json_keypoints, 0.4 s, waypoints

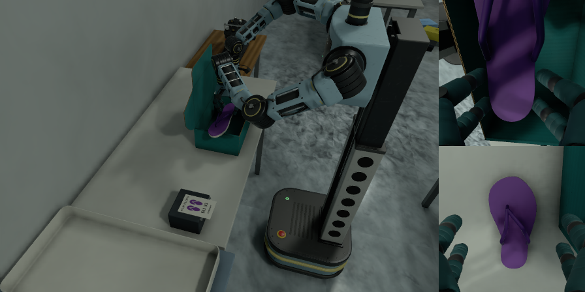R 519 -243 865, 5 -1 -100, 13 99 0, 105, tips 19 -61 131, 19 60 131, -19 60 131, -19 -61 131. L 464 4 912, -14 -3 -99, 99 -11 -13, 50, tips 19 34 131, 19 -33 131, -19 -30 131, -19 30 130. Base. Camera 192 1078 1709, 21 -71 -68, -96 -28 -1
{"right": {"points": [512.7, -242.0, 984.7, 510.4, -304.7, 864.8, 527.2, -181.0, 864.8], "thumb": [18.6, -60.6, 131.0], "index": [18.6, 60.4, 131.0], "middle": [-18.6, 60.4, 131.0], "ring": [-18.6, -60.8, 131.1]}, "left": {"points": [480.4, 7.7, 1030.6, 498.3, 0.2, 907.1, 429.2, 7.6, 916.5], "thumb": [18.6, 33.7, 130.6], "index": [18.6, -32.7, 130.8], "middle": [-18.6, -29.7, 130.6], "ring": [-18.6, 30.0, 130.3]}, "base": [0.0, 0.0, 0.000]}

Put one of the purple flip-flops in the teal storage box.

{"right": {"points": [512.2, -242.4, 984.6, 509.9, -305.3, 864.7, 526.7, -181.1, 864.7], "thumb": [18.6, -61.1, 130.7], "index": [18.6, 60.8, 130.6], "middle": [-18.6, 60.8, 130.6], "ring": [-18.6, -60.9, 130.7]}, "left": {"points": [477.8, -60.7, 1036.7, 488.3, -65.2, 914.2, 433.9, -67.1, 921.9], "thumb": [18.6, 27.7, 129.5], "index": [18.6, -23.7, 128.8], "middle": [-18.6, -23.7, 129.6], "ring": [-18.6, 23.0, 129.2]}}
